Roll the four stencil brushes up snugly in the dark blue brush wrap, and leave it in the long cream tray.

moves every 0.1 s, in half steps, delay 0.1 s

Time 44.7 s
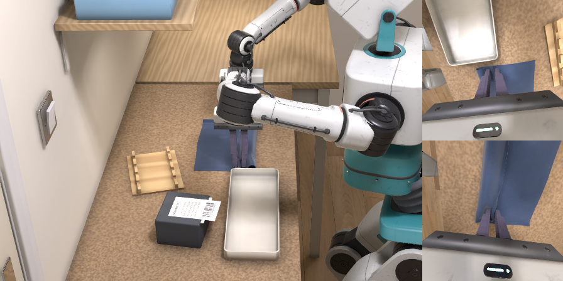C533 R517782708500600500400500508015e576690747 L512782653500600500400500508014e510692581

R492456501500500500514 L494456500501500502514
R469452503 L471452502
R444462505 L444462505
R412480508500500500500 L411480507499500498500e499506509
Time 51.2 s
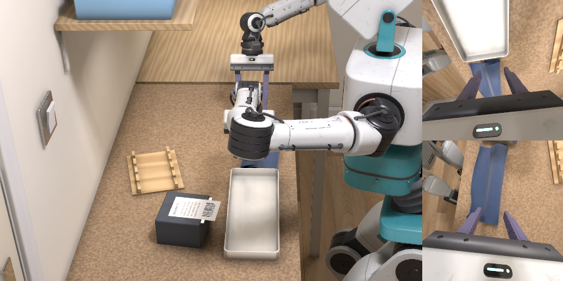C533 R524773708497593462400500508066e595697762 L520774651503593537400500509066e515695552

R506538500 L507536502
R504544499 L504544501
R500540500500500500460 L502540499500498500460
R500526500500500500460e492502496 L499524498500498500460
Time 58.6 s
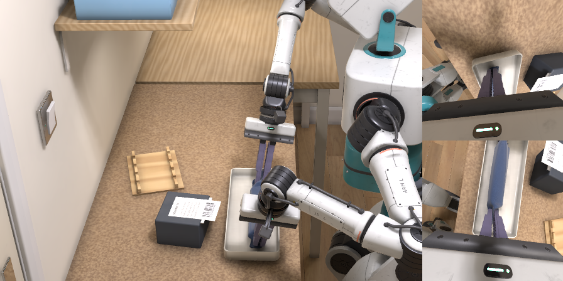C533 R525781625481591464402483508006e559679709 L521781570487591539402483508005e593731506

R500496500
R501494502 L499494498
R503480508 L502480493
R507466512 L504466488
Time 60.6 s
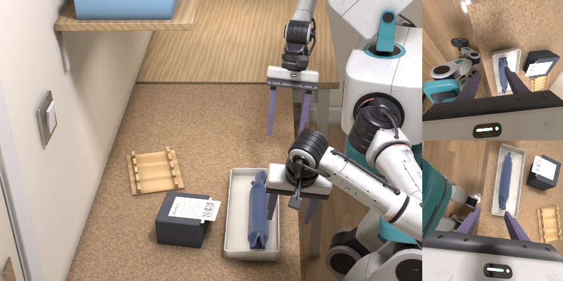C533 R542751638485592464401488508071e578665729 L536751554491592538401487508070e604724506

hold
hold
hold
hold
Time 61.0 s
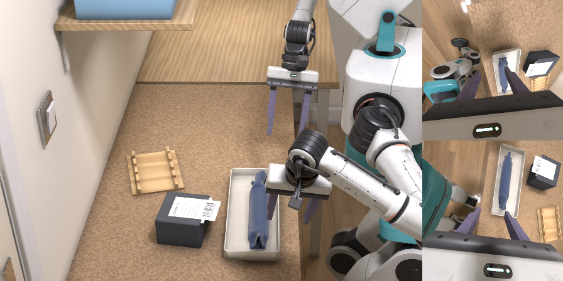C533 R542751638485592464401488508071e578665729 L536751554491592538401487508070e604724506

done
